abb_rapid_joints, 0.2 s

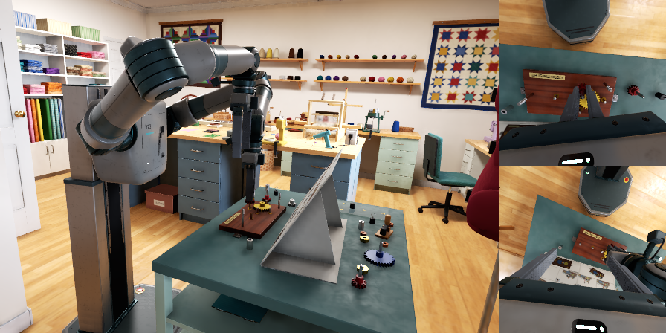R joints 121 39 -92 113 -62 96 -105, 495 -169 266, 0 0 -100, 0 100 0, 128. L joints 115 9 -115 108 -71 64 -91, 504 -26 69, 0 0 -100, 0 100 0, 17. Torso joints 620. Base. Camera 677 -1084 442, -16 96 -24, 98 18 4
T_ROB_R: MoveAbsJ [120.6,38.7,-92.2,112.6,-61.5,96.3,-105.0], vmax, fine, tool0;
T_ROB_R: g_MoveTo 128.0;
T_ROB_L: MoveAbsJ [115.5,9.4,-115.0,108.3,-70.5,64.4,-91.3], vmax, fine, tool0;
T_ROB_L: g_MoveTo 16.7;
Set_torso [619.9];
Set_base [0.0,0.0,0.0];

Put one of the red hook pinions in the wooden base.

T_ROB_L: MoveAbsJ [115.0,9.3,-115.4,108.4,-71.2,64.0,-91.0], vmax, fine, tool0;
T_ROB_L: g_MoveTo 0.0;
